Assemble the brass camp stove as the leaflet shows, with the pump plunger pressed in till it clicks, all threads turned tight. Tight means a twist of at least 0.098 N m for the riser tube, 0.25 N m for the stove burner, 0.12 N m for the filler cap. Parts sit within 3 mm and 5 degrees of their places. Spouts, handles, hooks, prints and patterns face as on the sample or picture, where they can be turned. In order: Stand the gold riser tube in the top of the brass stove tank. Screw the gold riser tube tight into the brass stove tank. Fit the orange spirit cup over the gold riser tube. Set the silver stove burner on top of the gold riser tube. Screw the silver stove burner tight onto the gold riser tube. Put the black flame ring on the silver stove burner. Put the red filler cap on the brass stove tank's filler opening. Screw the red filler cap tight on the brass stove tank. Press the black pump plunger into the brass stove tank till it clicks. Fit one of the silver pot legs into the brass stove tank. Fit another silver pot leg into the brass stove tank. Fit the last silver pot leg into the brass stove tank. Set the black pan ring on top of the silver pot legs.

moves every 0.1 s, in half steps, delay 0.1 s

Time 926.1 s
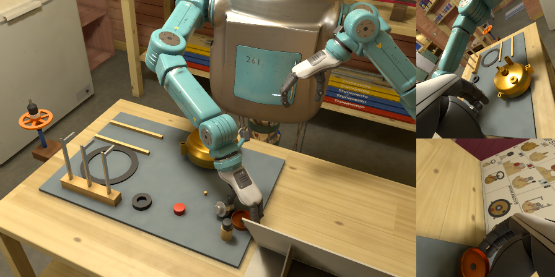C539 R523686403499600501555502417061t514492623i521568625m504568626e474618480 L562639459500600500598500520071t515496625i521410625m504410626e639638452

Ri500495500m500494500
Ri500495500m500494500
R496524501i500495500m500494500
Ri500495500m500494499
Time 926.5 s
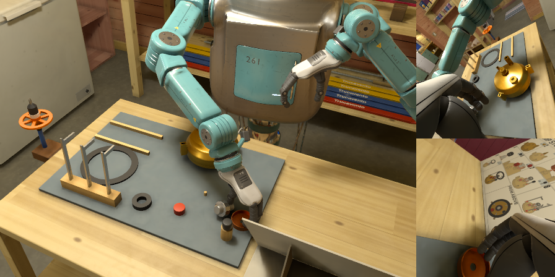C539 R523686403499600501555502417055t514492623i521563625m504562626e474618480 L562639459500600500598500520071t515496625i521410625m504410626e639638452

Ri500495500m500494499
Ri500494500m500494500
Ri500494500m500495500
Ri500494500m500495500
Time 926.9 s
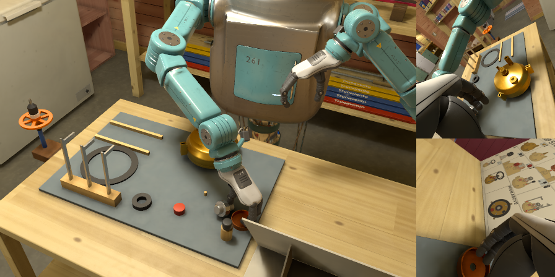C539 R523686403499600501555502417049t514492623i521557626m504554625e474618481 L562639459500600500598500520071t515496625i521410625m504410626e639638452

Ri500495500m500499500
Rt501510502i500497498m500499499
Rt502517502i499494497m500497498
Rt502524502i499491495m501495497
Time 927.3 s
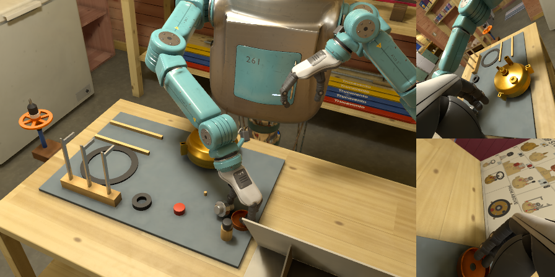C539 R523686403499600501555502417042t514493623i521550624m504551624e474618481 L562639459500600500598500520071t515496625i521410625m504410626e639638452

Rt502524502i499493497
R499524498t501517502i500498500m500499500
Rt501509501i500505502m500502501
hold
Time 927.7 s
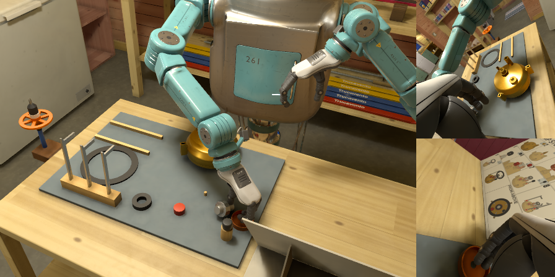C539 R523686403498600502555502416036t514496624i520546623m504548623e474618481 L562639459500600500598500520071t515496625i521410625m504410626e639638452

Rm500502501
hold
hold
hold
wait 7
